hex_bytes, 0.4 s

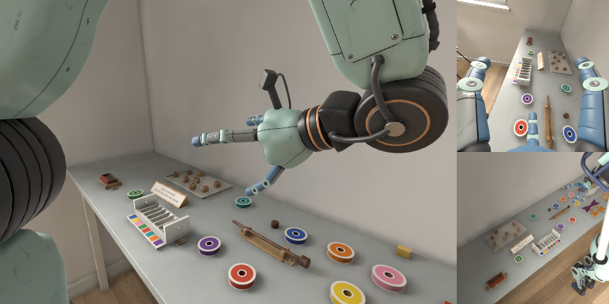R 13 107 407, -65 35 67, 75 36 55, 142, tips 0 -82 147, 71 41 147, -71 41 147. Base. Camera 372, 0 26 97, 100 2 0

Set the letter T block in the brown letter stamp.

8008008008008008000008008008008008008008008008007CFB05804
